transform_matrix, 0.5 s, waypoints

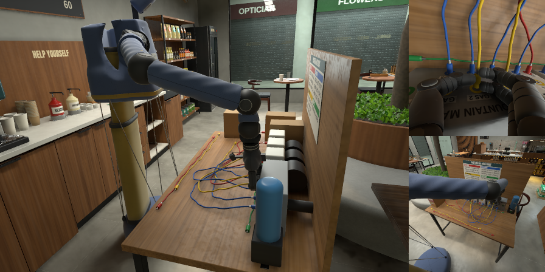R 687 -855 104, 12 19 -97, 22 95 22, 4, tips 0 -14 159, 15 12 160, -15 15 160. Base. Camera 542 -1744 637, -5 94 -34, 100 4 -5
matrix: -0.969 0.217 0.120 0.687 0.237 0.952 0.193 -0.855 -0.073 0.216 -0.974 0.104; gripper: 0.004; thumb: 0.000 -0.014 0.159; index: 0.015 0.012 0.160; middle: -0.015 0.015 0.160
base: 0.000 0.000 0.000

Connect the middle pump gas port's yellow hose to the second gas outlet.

matrix: -0.967 0.224 0.125 0.700 0.246 0.948 0.201 -0.858 -0.073 0.225 -0.972 0.106; gripper: 0.000; thumb: 0.000 0.005 0.145; index: 0.015 -0.004 0.151; middle: -0.015 -0.004 0.150
base: 0.000 0.000 -0.001
